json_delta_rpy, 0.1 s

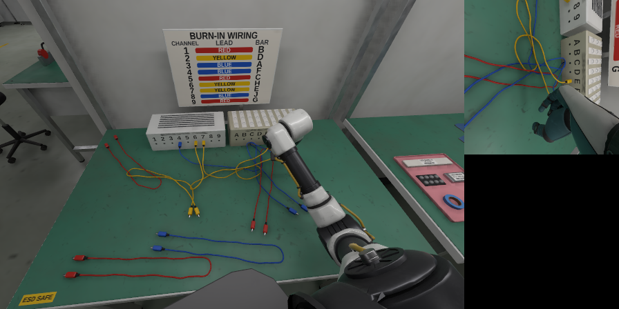R 420 -449 901, -31 -50 -81, 87 19 -45, 12, tips 15 27 125, 16 66 125, 6 43 74, -10 40 66, -21 39 60. Base. Head -25 44. Camera 87 -39 1435, 62 -30 -73, -42 -91 2

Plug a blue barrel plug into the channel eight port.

{"arm": {"position": {"x": -6.3, "y": 4.6, "z": -1.5}, "rotation": {"roll": -1.0, "pitch": -2.5, "yaw": -7.4}}}
